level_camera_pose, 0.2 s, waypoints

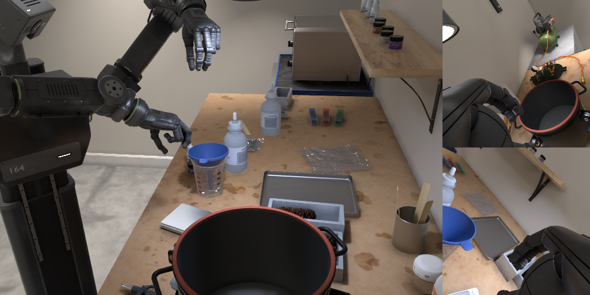R -126 449 920, 22 97 9, 95 -23 22, 35, tips 12 16 104, 20 63 105, 5 63 105, -8 34 56, -18 33 50. L -57 235 852, -2 96 -27, -46 23 86, 35, tips 12 -16 104, 20 -63 105, 5 -63 105, -8 -33 55, -18 -33 50. Camera 1575, -1 44 90, 100 3 0
R468612480522597509595477522035t500500500i500500500m500500500r500500500l500500500 L486559463498596473454523586035t500500500i500500500m500500500r500500500l500500500

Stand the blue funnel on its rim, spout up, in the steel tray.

R473616497525596515584471545035i500499500m500499500r500501500l500501500 L486558462497596472455524586035i500501500m500501500
